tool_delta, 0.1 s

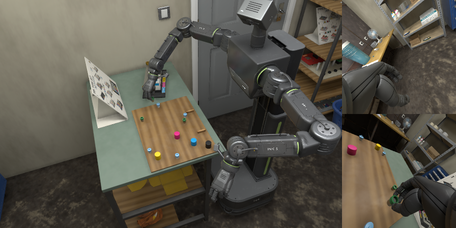R -192 1003 1210, -1 100 0, -56 -1 -83, 10, tips 12 27 104, 21 52 106, 5 46 105, -8 35 48, -18 34 43. L 110 896 502, 0 100 0, 61 0 80, 39, tips 13 -13 105, 20 -65 106, 6 -65 105, -9 -34 56, -18 -33 50. Base. Camera 1127, -5 69 72, 100 7 0

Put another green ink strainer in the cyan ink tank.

R460435480501500495490t502514495i497488496m500497499r499501499l500501499 L500500500500500500501t500500500i500500500m500499500r500500500l500500499 B500500500
